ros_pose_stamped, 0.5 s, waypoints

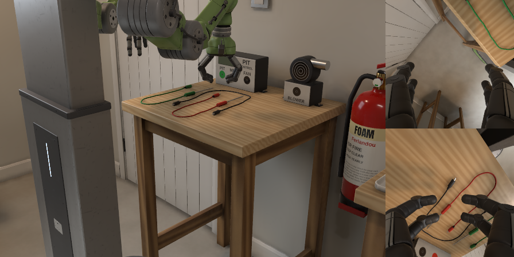R 395 -50 104, -1 3 -100, -72 69 3, 40, tips 18 -29 131, 18 27 130, -18 27 130, -18 -27 130. L 405 406 154, 5 0 -100, -71 -70 -4, 126, tips 18 74 147, 18 -74 147, -18 -74 147, -18 74 147. Base. Camera -568 -978 454, 63 69 -36, 74 -68 -1
right_pose: {position: {x: 0.3950, y: -0.0502, z: 0.1045}, orientation: {x: -0.392, y: 0.920, z: 0.017, w: 0.004}}
right_gripper: {position: 0.0398}
right_thumb: {thumb_x: 0.0184, thumb_y: -0.0285, thumb_z: 0.1306}
right_index: {index_x: 0.0184, index_y: 0.0273, index_z: 0.1303}
right_middle: {middle_x: -0.0184, middle_y: 0.0273, middle_z: 0.1303}
right_ring: {ring_x: -0.0184, ring_y: -0.0273, ring_z: 0.1303}
left_pose: {position: {x: 0.4048, y: 0.4060, z: 0.1541}, orientation: {x: -0.922, y: 0.386, z: -0.024, w: 0.009}}
left_gripper: {position: 0.1261}
left_thumb: {thumb_x: 0.0184, thumb_y: 0.0740, thumb_z: 0.1466}
left_index: {index_x: 0.0184, index_y: -0.0741, index_z: 0.1465}
left_middle: {middle_x: -0.0184, middle_y: -0.0741, middle_z: 0.1465}
left_ring: {ring_x: -0.0184, ring_y: 0.0741, ring_z: 0.1465}
base: {forward: 0.0000, left: 0.0000, turn_left: 0.000}

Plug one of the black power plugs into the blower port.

right_pose: {position: {x: 0.3969, y: -0.0519, z: 0.0911}, orientation: {x: -0.725, y: 0.689, z: 0.009, w: 0.007}}
right_gripper: {position: 0.0388}
right_thumb: {thumb_x: 0.0184, thumb_y: -0.0275, thumb_z: 0.1306}
right_index: {index_x: 0.0184, index_y: 0.0276, index_z: 0.1302}
right_middle: {middle_x: -0.0184, middle_y: 0.0276, middle_z: 0.1302}
right_ring: {ring_x: -0.0184, ring_y: -0.0276, ring_z: 0.1302}
left_pose: {position: {x: 0.4047, y: 0.4061, z: 0.1541}, orientation: {x: -0.922, y: 0.386, z: -0.025, w: 0.010}}
base: {forward: -0.0001, left: -0.0001, turn_left: 0.000}
